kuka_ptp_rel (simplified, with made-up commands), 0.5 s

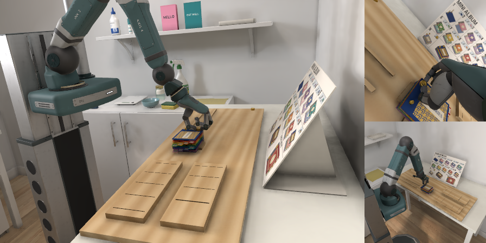R joints -20 36 127 -17 -1, 498 176 56, -5 -2 -100, 93 35 -5, 4, tips 15 33 107, 19 60 108, 6 45 69. Torso joints 723. Base. Camera 992 -649 414, -53 79 -31, 84 53 -9

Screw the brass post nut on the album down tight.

PTP_REL {A1 0.05, A2 -0.06, A3 0.08, A4 -0.05, A5 -0.03}
GRIP(9.4)
SET_thumb({thumb_x -4.7, thumb_y -14.1, thumb_z 4.9})
SET_index({index_x 0.7, index_y 14.4, index_z 5.5})
